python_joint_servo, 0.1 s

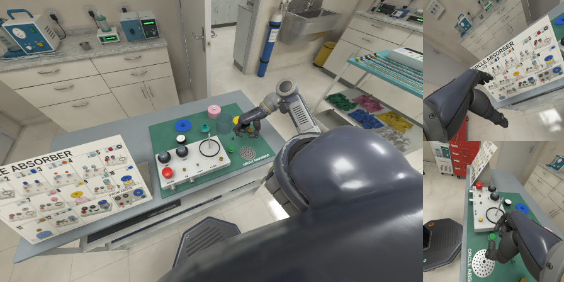R joints 89 55 -66 91 97 -105 -43, 340 -347 146, -29 24 -93, 62 79 1, 13, tips 17 26 106, 18 65 107, 6 43 73, -10 40 65, -21 39 59. L joints -91 -67 146 124 83 -114 16, 319 370 310, 0 0 -100, -100 0 0, 96, tips 15 12 123, 21 -106 124, 4 -106 125, -13 -107 122, -28 -104 102. Torso joints 557. Base. Head -30 54. Camera 95 -37 629, 51 -30 -81, -50 -86 0
right.servo_j([1.557, 0.956, -1.160, 1.595, 1.697, -1.827, -0.746])
right.gripper.move(0.013)
right.move_thumb(0.017, 0.026, 0.106)
right.move_index(0.018, 0.065, 0.107)
right.move_middle(0.006, 0.043, 0.073)
right.move_ring(-0.010, 0.040, 0.065)
right.move_little(-0.021, 0.039, 0.059)
left.servo_j([-1.585, -1.163, 2.545, 2.166, 1.442, -1.985, 0.279])
left.gripper.move(0.096)
left.move_thumb(0.015, 0.012, 0.123)
left.move_index(0.021, -0.106, 0.124)
left.move_middle(0.004, -0.106, 0.125)
left.move_ring(-0.013, -0.107, 0.122)
left.move_little(-0.028, -0.104, 0.102)
torso.move(0.557)
base.move(0.000, 0.000, 0.000)
head.move(-0.528, 0.941)

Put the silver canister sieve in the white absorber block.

right.servo_j([1.575, 1.006, -1.280, 1.465, 1.737, -1.815, -0.933])
right.move_thumb(0.017, 0.025, 0.107)
right.move_index(0.017, 0.069, 0.108)
right.move_middle(0.006, 0.043, 0.074)
right.move_ring(-0.010, 0.040, 0.066)
right.move_little(-0.021, 0.039, 0.060)
left.servo_j([-1.583, -1.158, 2.541, 2.168, 1.438, -1.983, 0.276])
torso.move(0.559)
